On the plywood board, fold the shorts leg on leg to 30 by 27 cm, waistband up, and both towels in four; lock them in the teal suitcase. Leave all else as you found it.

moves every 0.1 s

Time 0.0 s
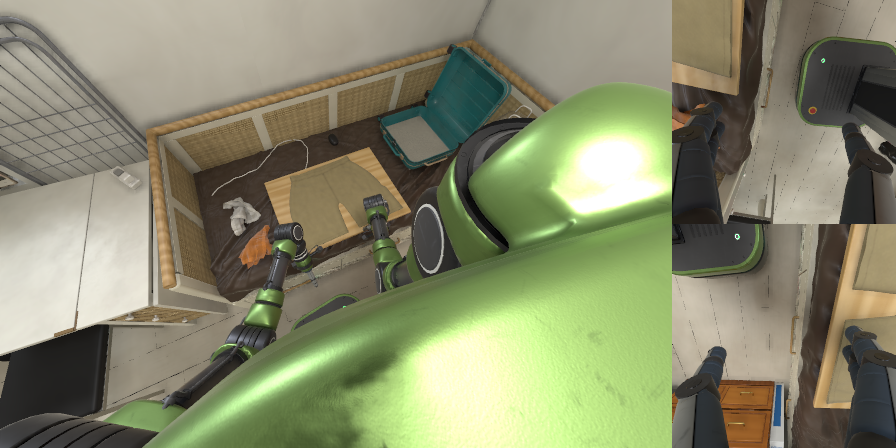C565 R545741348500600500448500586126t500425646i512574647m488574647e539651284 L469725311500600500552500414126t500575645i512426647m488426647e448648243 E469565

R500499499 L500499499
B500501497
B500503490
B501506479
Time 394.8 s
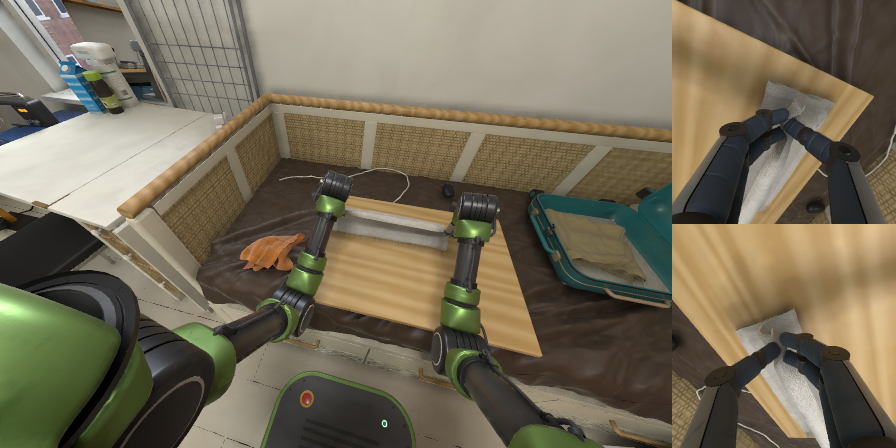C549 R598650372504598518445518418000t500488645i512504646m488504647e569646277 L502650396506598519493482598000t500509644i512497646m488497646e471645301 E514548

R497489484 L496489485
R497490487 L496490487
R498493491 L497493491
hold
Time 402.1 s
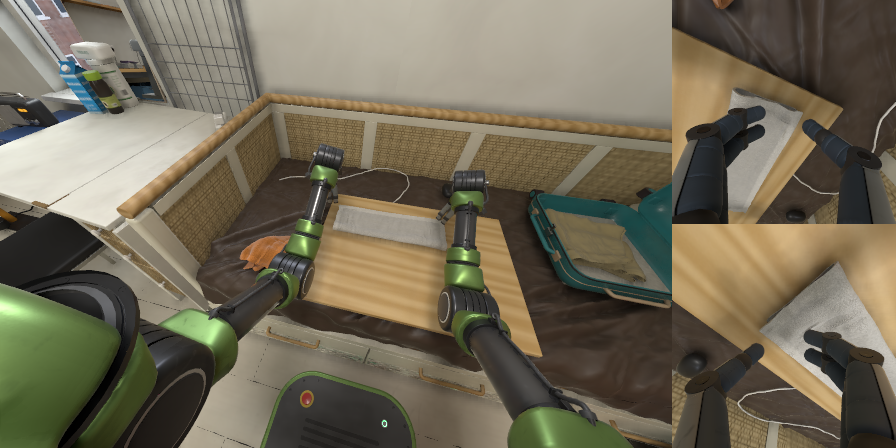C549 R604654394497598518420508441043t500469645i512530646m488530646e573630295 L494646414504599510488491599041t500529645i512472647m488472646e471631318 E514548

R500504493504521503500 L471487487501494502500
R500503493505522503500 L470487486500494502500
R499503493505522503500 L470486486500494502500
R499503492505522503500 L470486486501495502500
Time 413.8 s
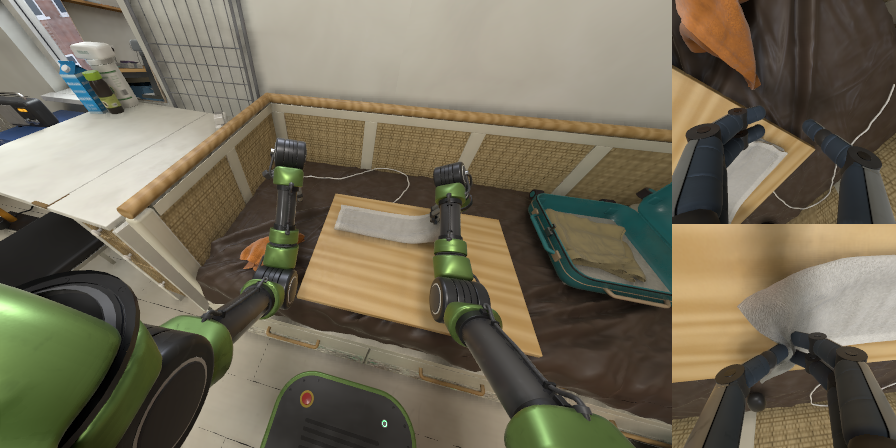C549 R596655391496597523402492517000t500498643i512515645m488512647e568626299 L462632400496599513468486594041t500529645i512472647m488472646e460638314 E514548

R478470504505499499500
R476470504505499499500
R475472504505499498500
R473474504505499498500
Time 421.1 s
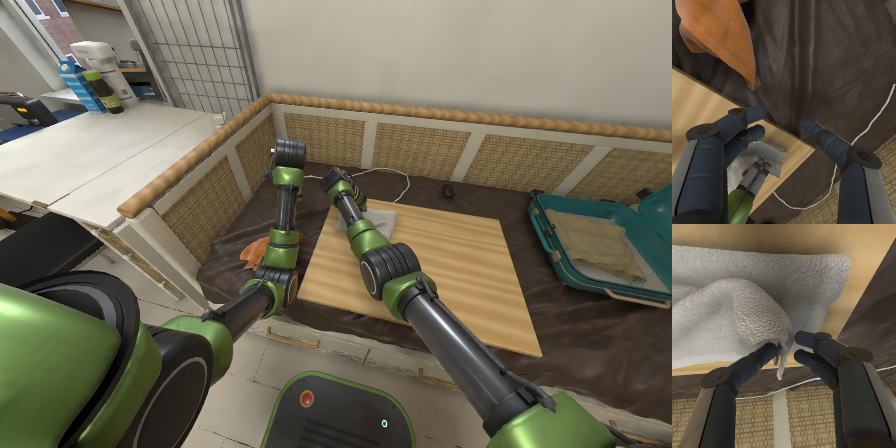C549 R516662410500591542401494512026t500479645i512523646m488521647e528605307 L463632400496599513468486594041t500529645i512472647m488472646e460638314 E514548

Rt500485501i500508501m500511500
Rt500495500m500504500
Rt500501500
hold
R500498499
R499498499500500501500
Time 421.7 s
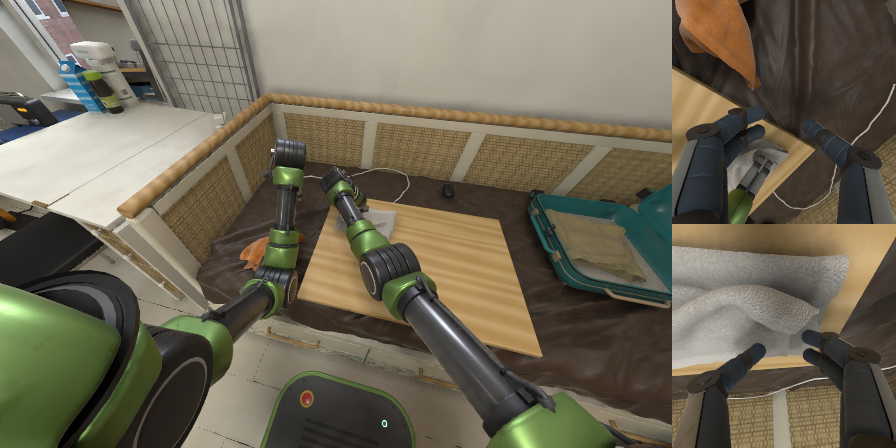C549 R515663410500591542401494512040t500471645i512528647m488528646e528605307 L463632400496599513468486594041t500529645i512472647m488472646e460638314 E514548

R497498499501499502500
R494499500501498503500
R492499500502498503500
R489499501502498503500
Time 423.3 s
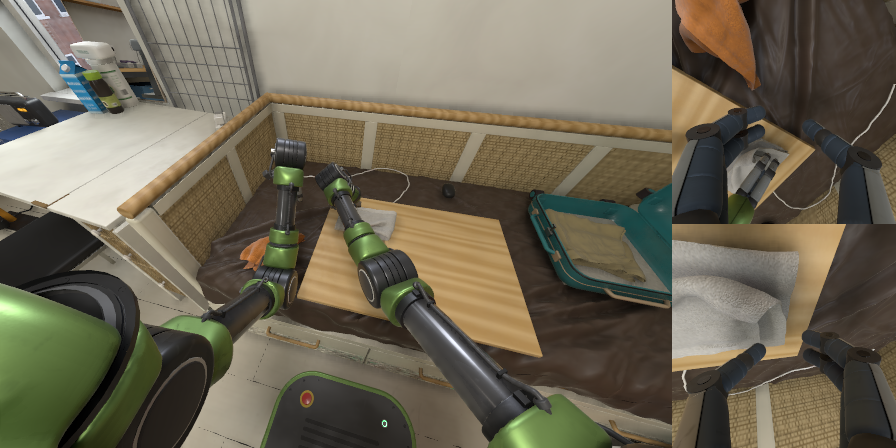C549 R507657411488588546401484505040t500471645i512528647m488528646e527609305 L463632400496599513468486594041t500529645i512472647m488472646e460638314 E514548

R500467495
R500471496
R500481497
R500490498
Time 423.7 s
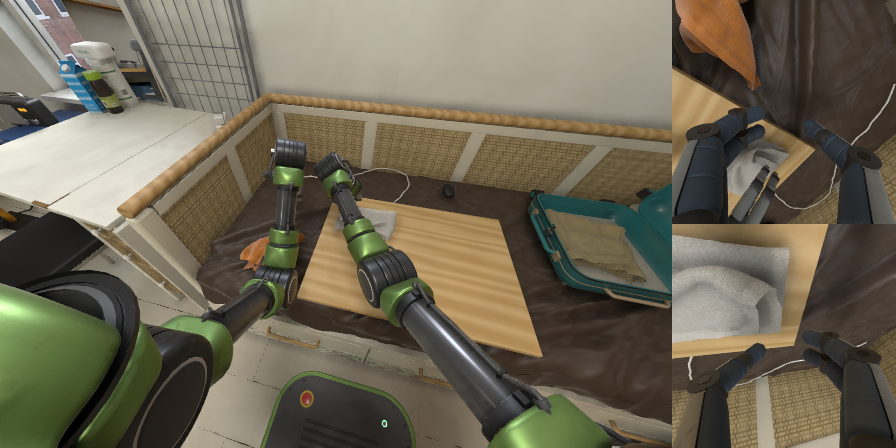C549 R507648410488588546401484505040t500471645i512528647m488528646e526609305 L463632400496599513468486594041t500529645i512472647m488472646e460638314 E514548

hold
hold
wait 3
R501499499
R501499500
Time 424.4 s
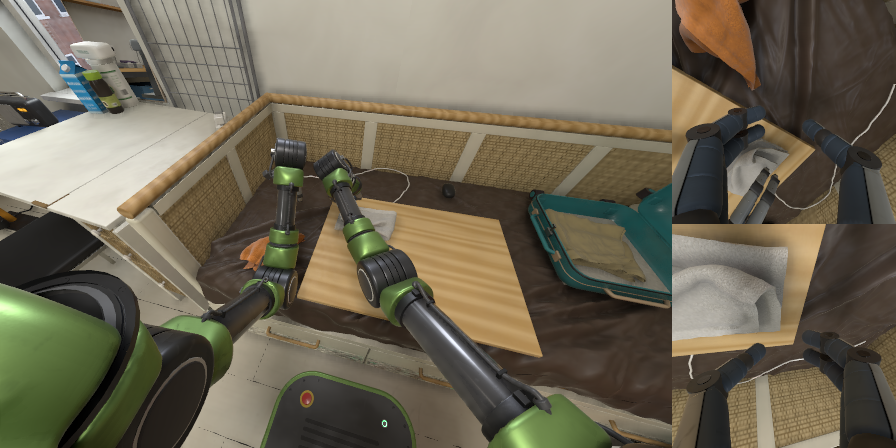C549 R507646410488588546401484505040t500471645i512528647m488528646e526609305 L463632400496599513468486594041t500529645i512472647m488472646e460638314 E514548

hold
hold
R501499499
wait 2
R511498496500500501500t500496500i500504500m500504500 L501499499500501500500t500506500i500494500m500494500
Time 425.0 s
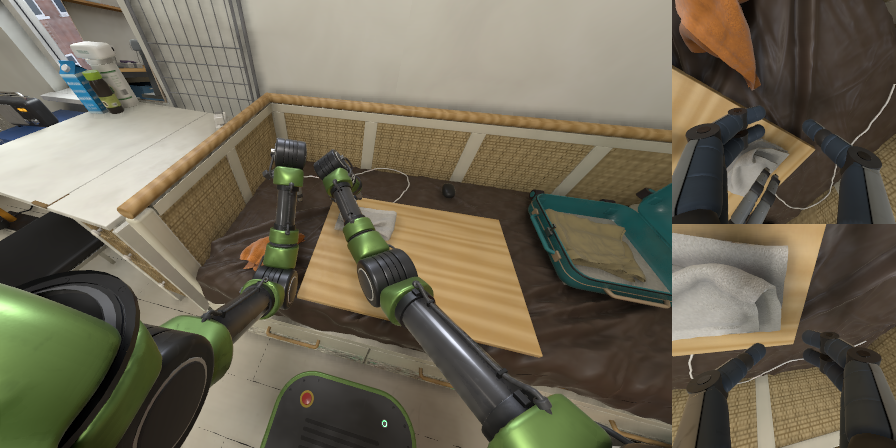C549 R507646410488588546401484505040t500471645i512528647m488528646e526608305 L463632400496599513468486594041t500529645i512472647m488472646e460638314 E514548

R521497494500500503500 L502499499
R533497492499500504500 L505499498500502500500i500495500
R539497490499499505500 L508500498501503499500
R545497489498499506500 L512500498501503499500
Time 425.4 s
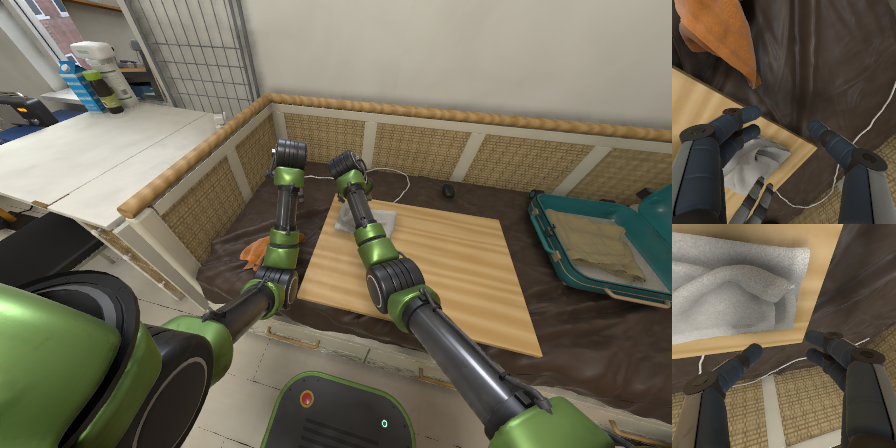C549 R516645408484588545402480505047t500467645i512531647m488532646e532614304 L464632400497599514471486595051t500535645i512466647m488466646e460638314 E514548

R548497488498499506500 L515501497501503499500
R552497487498499507500 L519501497501504499500
R555498487497499507500 L523502497501504499500
R558499486497499508500 L526503497502505499500
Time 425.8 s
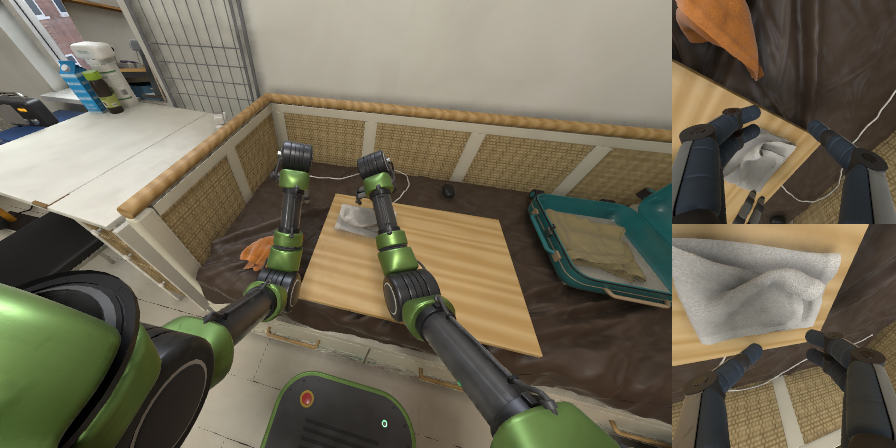C549 R530645404478588543404474504047t500467645i512532647m488532646e542622302 L469633400498599515474485595052t500535645i512466647m488466646e462639313 E514548

R559500487497500508500 L529504497502505498500
R558502486498500508500 L533507497502507497500
R557503487498500507500 L537510497503509496500
R555507487498500507500 L542514497503510495500
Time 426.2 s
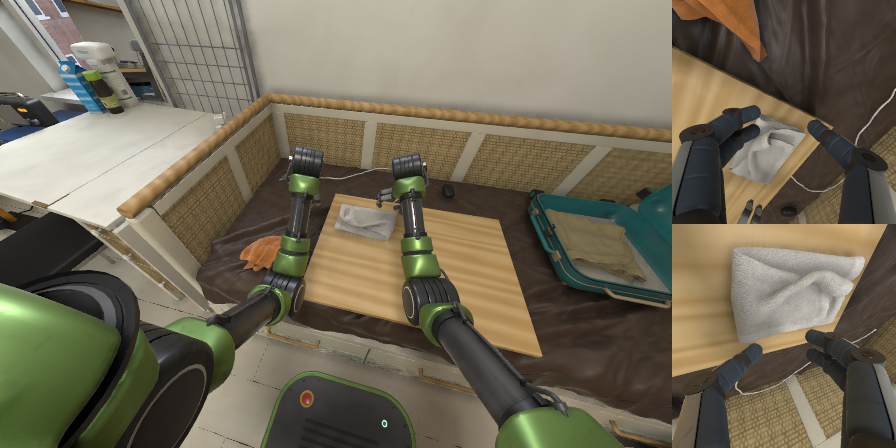C549 R551646400470586540407465505047t500467645i512532647m488532646e553626300 L481636399502598517482483597052t500535645i512466647m488466646e465640310 E514548

R552509488498500507500 L546516498503511495500
R549511489498500506500 L547517499503510495500
R545512490499500506500 L547518499503510496500
R540512491499500505500 L544518499503508496500
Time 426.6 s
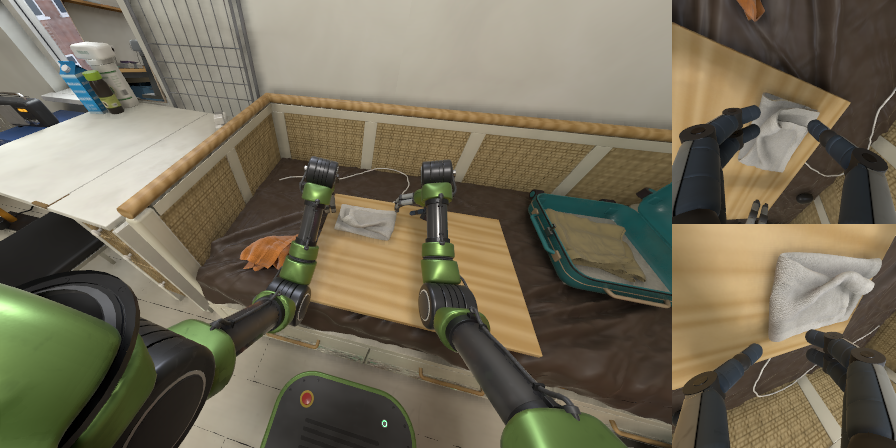C549 R564649397464585539409459506047t500467645i512532647m488532646e562629298 L494640399509598519490481598052t500535645i512466647m488466646e468642307 E514548

R533510492499501504500 L539515499502507497500
R522507494499501503500 L527510499502505497500
L514505499
R504501498
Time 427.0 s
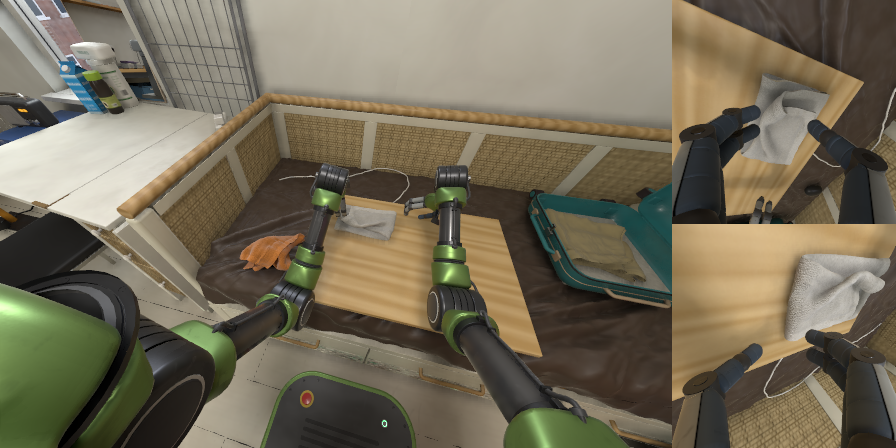C549 R573652395461584538411455507047t500467645i512532647m488532646e567630296 L504645399513597521496479598052t500535645i512466647m488466646e470643304 E514548

hold
L500499499500500500500
R500499499
L503502500500501500500
L508508501500502499500
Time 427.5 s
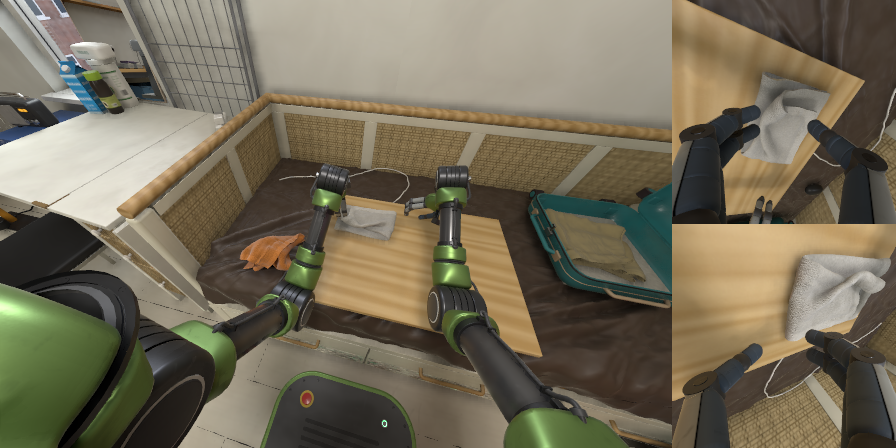C549 R573652395461584538411455507047t500467645i512532647m488532646e567630296 L505645399513597521497479598052t500535645i512466647m488466646e471643304 E514548

L514516502500504498500
L517523504500506497500
L517528504500507497500
L514531504500507498500
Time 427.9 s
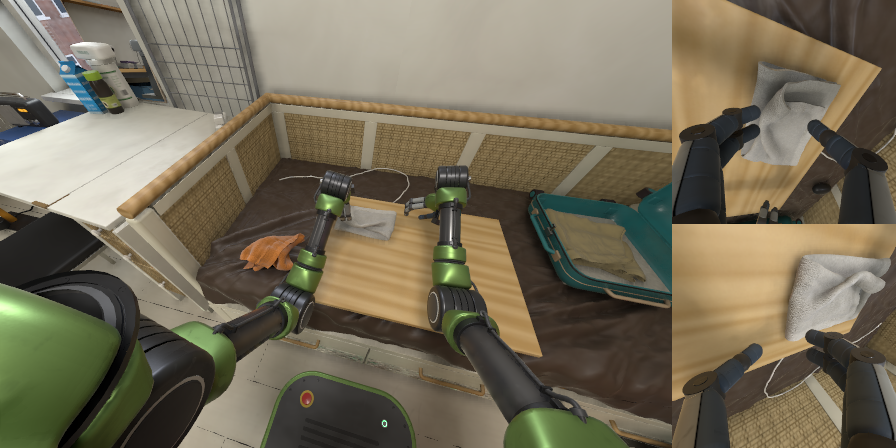C549 R573652395461584538411455507047t500467645i512532647m488532646e567630296 L510653400517597520502480598052t500535645i512466647m488466646e471644303 E514548

L511531503500507499500
L507529502500506499500
L505523501
L502514500
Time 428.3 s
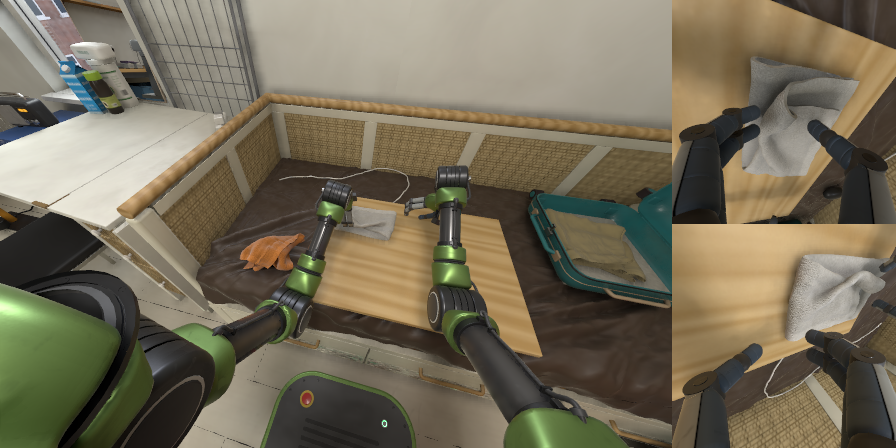C549 R573652395461584538411455507047t500467645i512532647m488532646e567630296 L513662401519597518508480598052t500535645i512466647m488466646e470646301 E514548

L501506500500501500500
L500501499
hold
hold
L501500499t500495500i500505500m500505500
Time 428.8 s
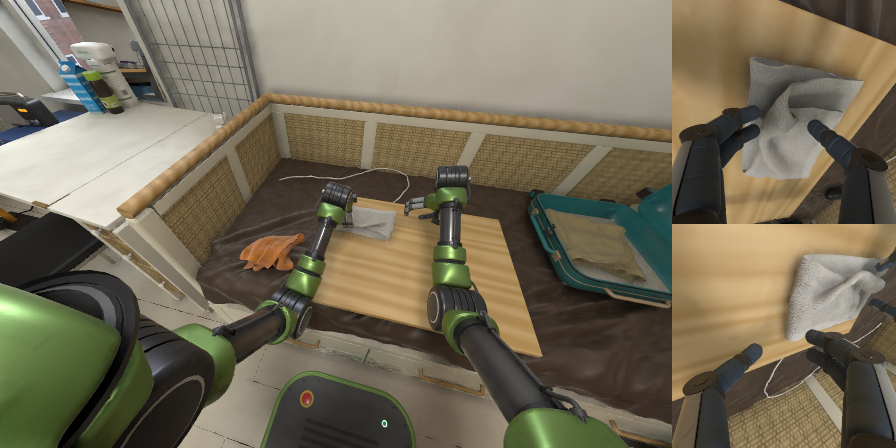C549 R573652395461584538411455507047t500467645i512532647m488532646e567630296 L513663401519597518509480598052t500535645i512466647m488466646e470646301 E514548

L503501498
L504502497i500505500
L504502497t500495500i500505500m500505500
L503501497t500495500i500505500m500505500
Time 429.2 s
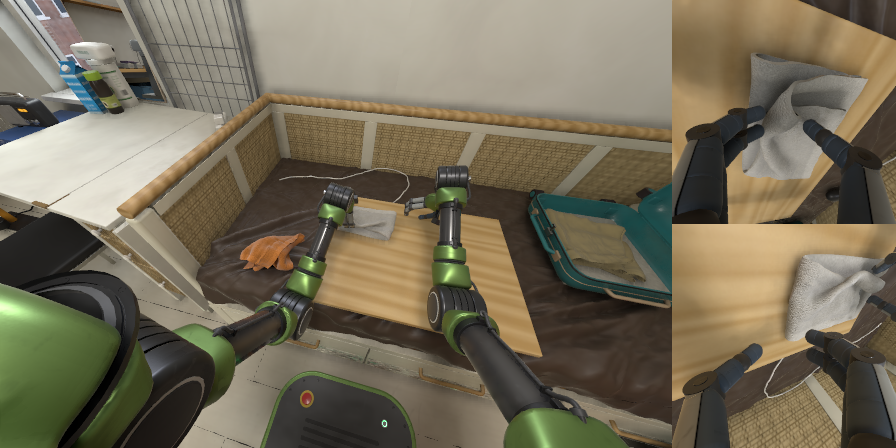C549 R573652395461584538411455507047t500467645i512532647m488532646e567630296 L514663401519597518509480598040t500529645i512472647m488472646e470646300 E514548

Lt500495500i500505500
Lt500495500i500505500m500504500
Lt500495500i500505500m500504500
Lt500495500i500505500m500504500
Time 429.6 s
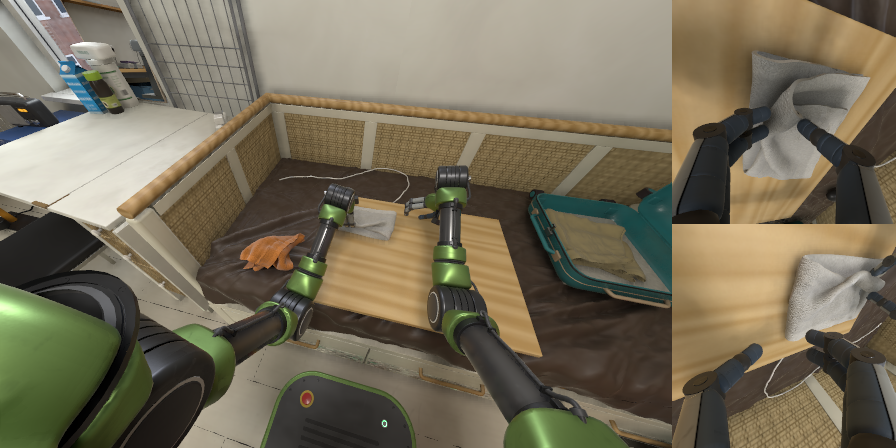C549 R573652395461584538411455507047t500467645i512532647m488532646e567630296 L514664400519597518509480598028t500523645i512478647m488477646e470646300 E514548

Lt500496500i500505500m500504500
Lt500496500i500505500m500504500
Lt500496500i500505500m500504500
Lt500496500i500505500m500504500
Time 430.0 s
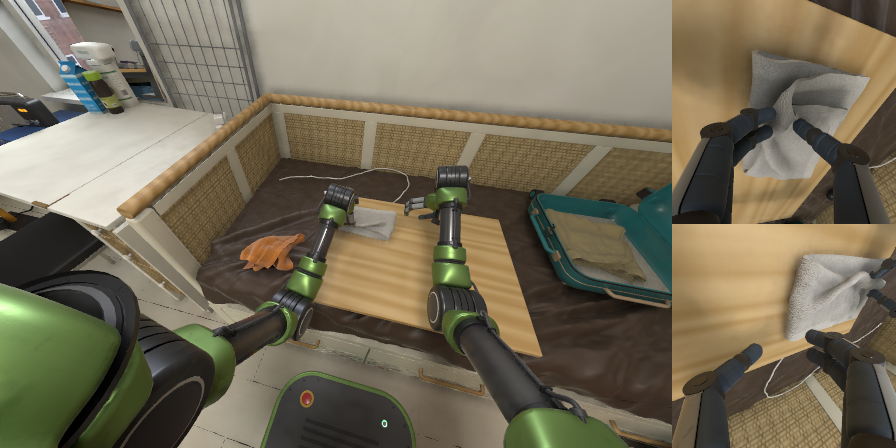C549 R573652395461584538411455507047t500467645i512532647m488532646e567630296 L514664400519597518509480598019t500518645i512484647m488481646e470646300 E514548

Lt500496500i500505500m500504500
Lt500496500i500505500m500504500
Lt500496500i500505500m500504500
Lt500496500i500505500m500504500
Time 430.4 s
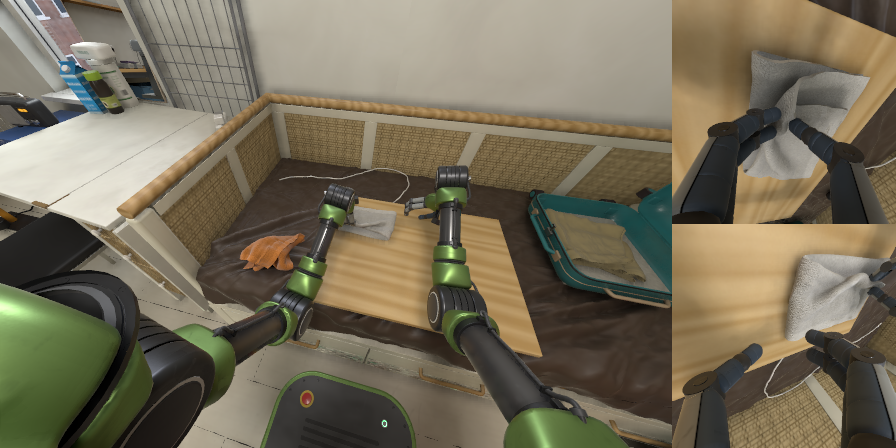C549 R573652395461584538411455507047t500467645i512532647m488532646e567630296 L514664400519597518509480598009t500513645i512489647m488486646e470646300 E514548

Lt500495500i500505500m500504500
Lt500495500i500505500m500504500
Lt500495500i500506500m500504500
Lt500495500i500506499m500505500
Lt500494500i500508499m500505500
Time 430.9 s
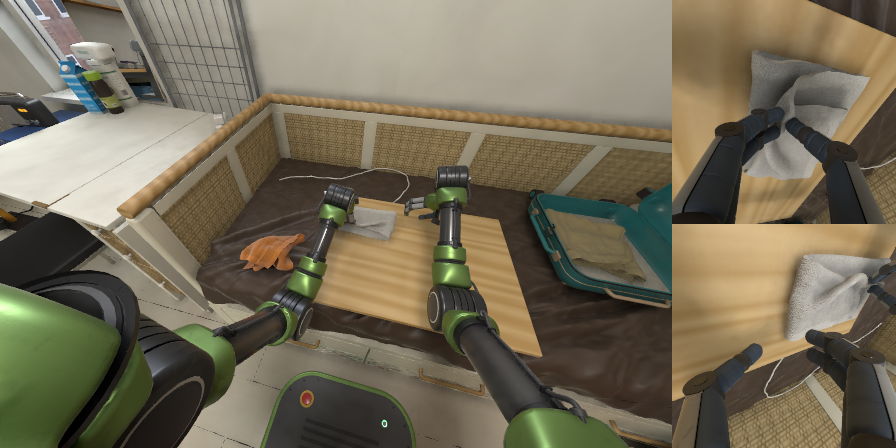C549 R573652395461584538411455507047t500467645i512532647m488532646e567630296 L514664400519597518509480598003t500510646i512492648m488489647e470646300 E514548

Lt500498499i500504498m500506500
Lm500507499
Lm500507499
Lm500508499
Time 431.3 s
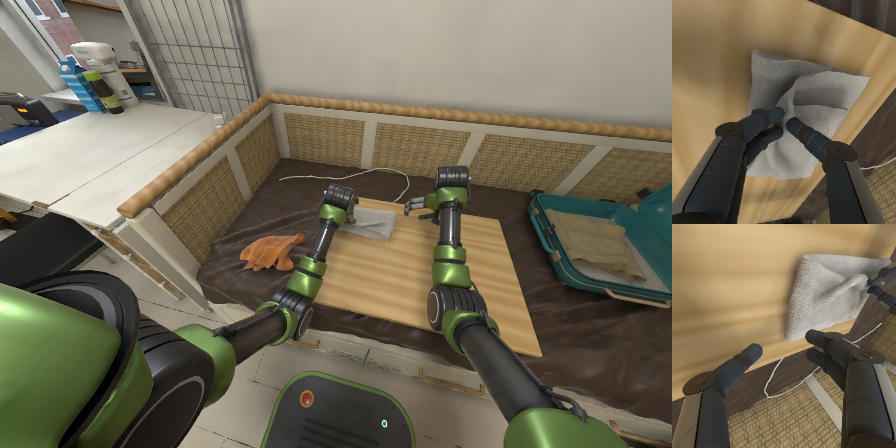C549 R573652395461584538411455507047t500467645i512532647m488532646e567630296 L514664400519597518509480598002t500511647i512492648m488493648e470646300 E514548

Lt500492497i500507497m500505497
Lt500487494i500511495m500508495
Lt500483492i500514494m500511494
hold
Lm500511495
L498499499501499500500
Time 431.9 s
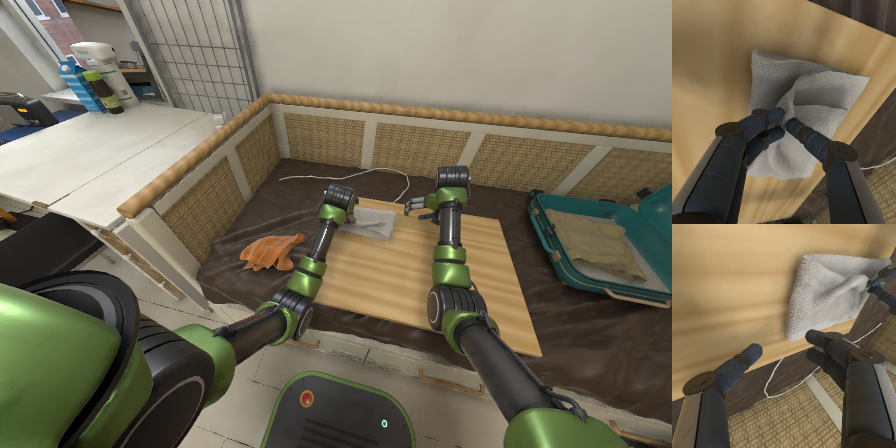C549 R573652395461584538411455507047t500467645i512532647m488532646e567630296 L514664400519597518509480598000t500510646i512493648m488494647e470646300 E514548

L496498498502498500500
L493498496504496501500
L490498494505494501500
L488499493506493501500
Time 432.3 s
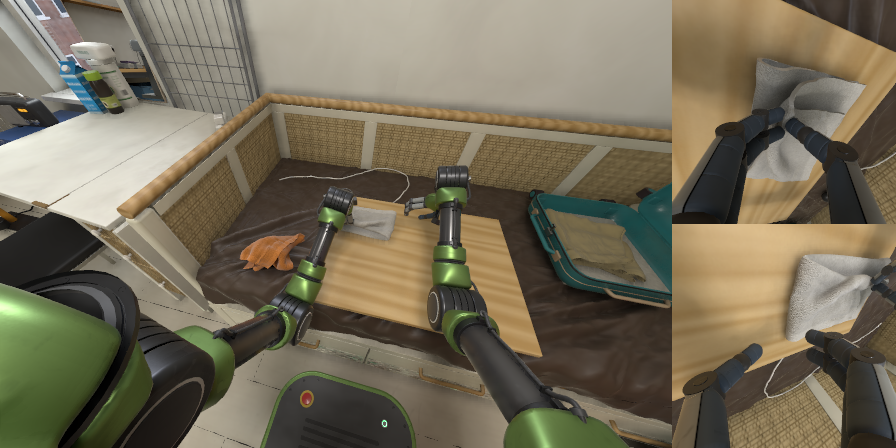C549 R573652395461584538411455507047t500467645i512532647m488532646e567630296 L512663399517596523505476597000t500510646i512493647m488494647e469648298 E514548

L486499493507492502500
L486500493507492502500
L486500493508492503500
L486502493508492503500
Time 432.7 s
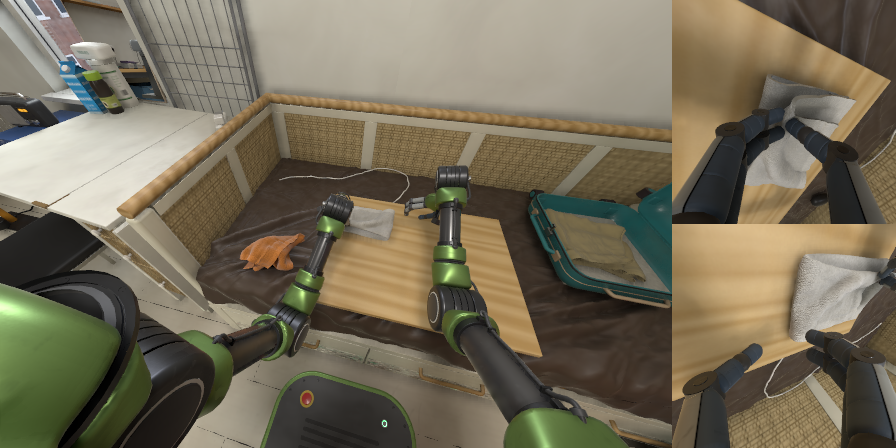C549 R573652395461584538411455507047t500467645i512532647m488532646e567630296 L508663398513594532497469595000t500510646i512493647m488494647e468651292 E514548

L486502493508492502500
L487503493507493502500
L489503494507494502500
L492503496505495502500
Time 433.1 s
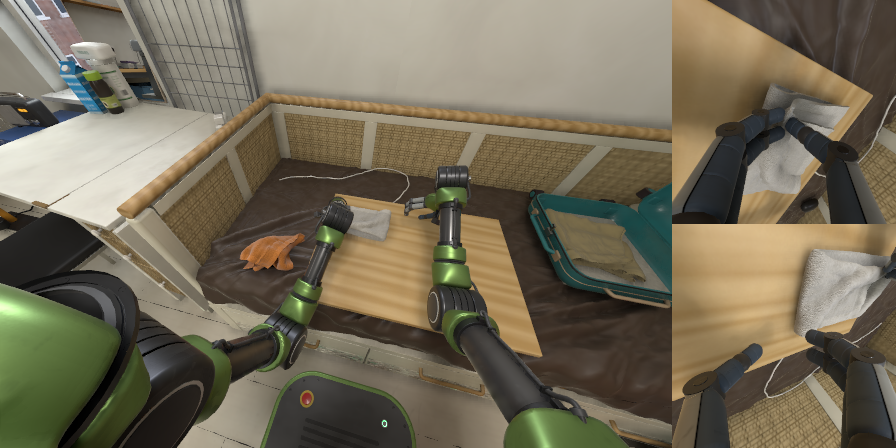C549 R573652395461584538411455507047t500467645i512532647m488532646e567630296 L503664396508591540490461592000t500510646i512493647m488495647e466654287 E514548

hold
hold
L499499499
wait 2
L499499497i500513494m500510495
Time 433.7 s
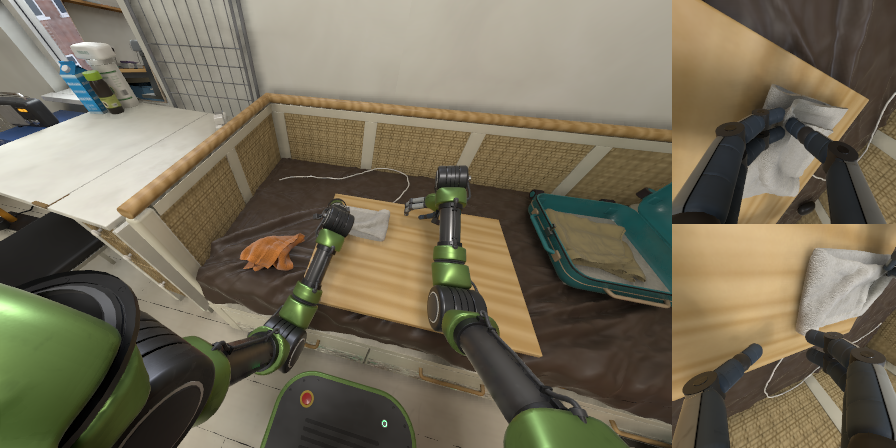C549 R573652395461584538411455507047t500467645i512532647m488532646e567630296 L503665396506591541489460591000t500510646i512493647m488495647e466654285 E514548

L499499496t500492495i500505496m500503497
L499499494t500505499i500492499m500490500
L499499494t500515499i500483499m500482500
L498498493t500517500i500482500m500481500
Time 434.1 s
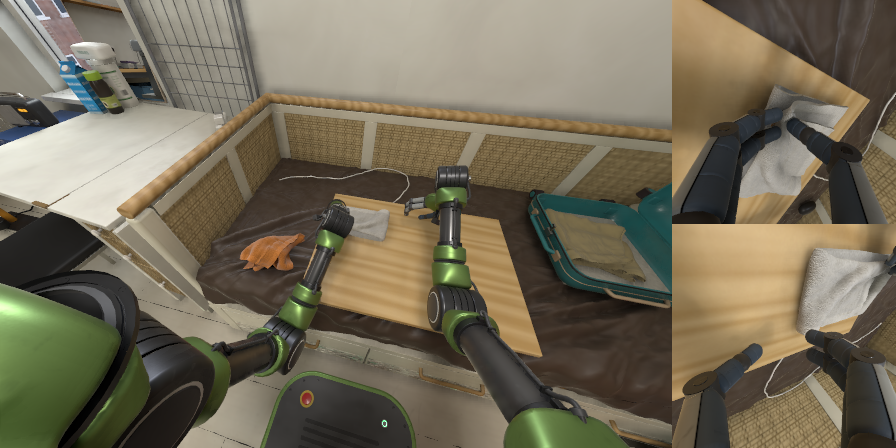C549 R573652395461584538411455507047t500467645i512532647m488532646e567630296 L502665394506591541489460591010t500514645i512487646m488487646e465655284 E514548

L498497493m500487500
L498496493t500505500i500494500
L499495494m500498500
hold
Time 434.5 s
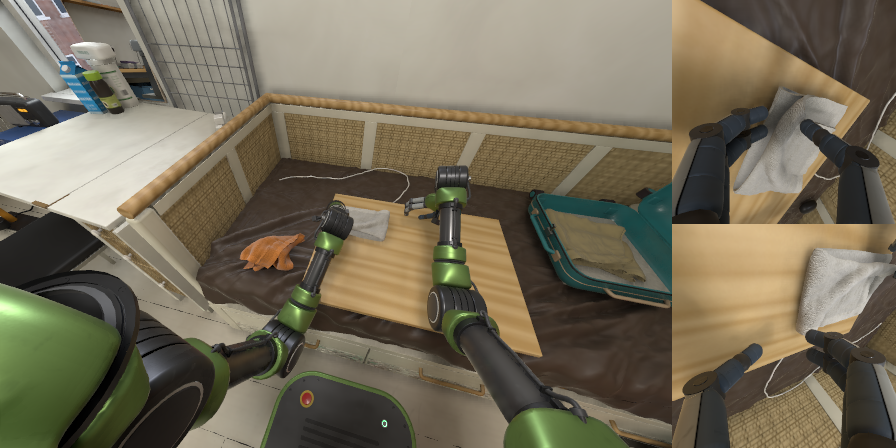C549 R573652395461584538411455507047t500467645i512532647m488532646e567630296 L502664392506591541489460591035t500527645i512475646m488475646e465655283 E514548

hold
hold
hold
L499491498
L497483496499500500500
